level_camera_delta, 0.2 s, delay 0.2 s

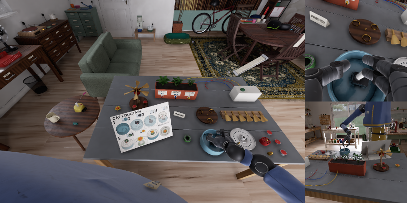R 432 792 387, 11 71 70, 99 -17 2, 25, tips 0 -24 176, 15 22 178, -15 23 176. Base. Camera 1715, 0 75 66, 100 0 0

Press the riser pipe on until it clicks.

R500520498499500503499t500500500i500500500m500498505 B500500500
